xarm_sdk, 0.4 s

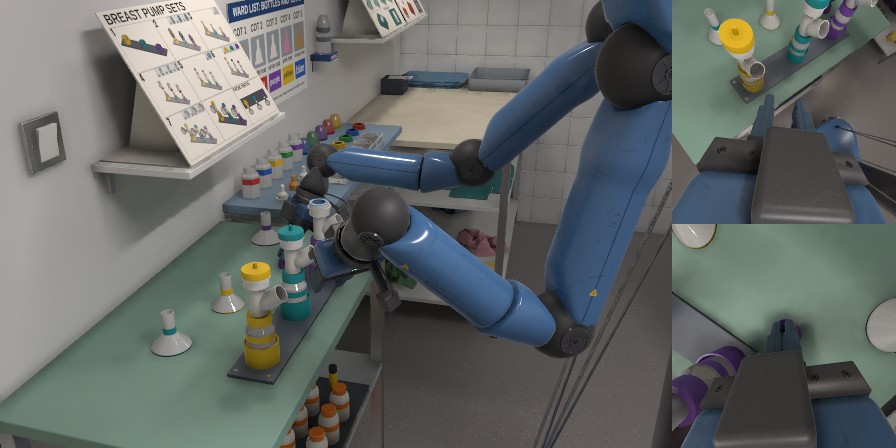R 712 -124 850, 32 32 -89, 71 -70 0, 5. L 489 251 1005, 50 -50 -71, -71 -71 0, 28. Base. Camera 190 1126 1485, 28 -88 -39, -95 -30 -2
right.set_servo_cartesian([712.1, -123.7, 849.6, -179.8, -26.9, 45.1])
right.set_gripper_position(48)
left.set_servo_cartesian([489.2, 250.8, 1004.7, 179.8, -44.9, -44.8])
left.set_gripper_position(257)
base.move(0.0, 0.0, 0.0)

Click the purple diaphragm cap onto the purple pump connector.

right.set_servo_cartesian([717.3, -130.7, 907.6, -179.8, -26.9, 41.8])
right.set_gripper_position(1)
base.move(0.1, 0.0, 0.0)
